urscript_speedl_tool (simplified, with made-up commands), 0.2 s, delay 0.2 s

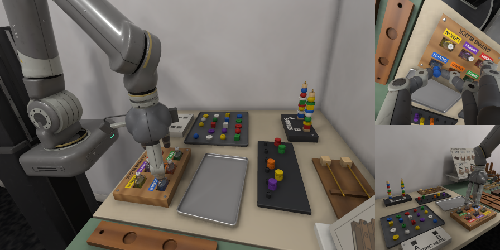R -107 305 414, -2 100 7, -19 -7 98, 14, tips 0 -21 175, 30 107 171, 0 16 177, -30 100 175. Base. Camera 391, -5 43 90, 99 11 0

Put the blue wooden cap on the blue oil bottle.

speedl(in_tool([-0.001, -0.001, 0.003, 0.00, 0.00, 0.00]), a=5)
rq_move(255)
set_thumb([0.000, 0.000, 0.000])
set_index([0.000, 0.000, 0.000])
set_middle([0.000, 0.000, 0.000])
set_ring([0.000, 0.000, 0.000])
set_base([0.000, 0.000, 0.00])
